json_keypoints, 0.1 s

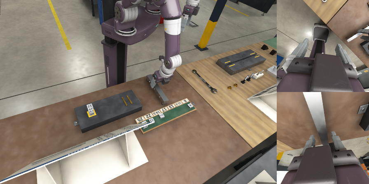R 363 -302 63, -24 18 -95, -60 -80 0, 58. L 351 2 294, 0 0 -100, 0 -100 0, 94. Base. Camera 538 -946 700, -27 61 -74, 86 50 9
{"right": {"points": [391.2, -323.4, 177.4, 386.1, -270.4, 63.0, 339.3, -332.8, 62.8]}, "left": {"points": [351.4, 1.9, 413.9, 351.3, -54.9, 293.8, 351.3, 59.1, 293.9]}, "base": [0.0, 0.0, 0.000]}

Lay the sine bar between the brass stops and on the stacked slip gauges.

{"right": {"points": [395.1, -326.9, 154.4, 390.7, -274.3, 39.8, 343.8, -336.6, 39.6]}, "left": {"points": [350.7, 2.0, 414.1, 350.6, -55.0, 294.0, 350.6, 59.0, 294.1]}}
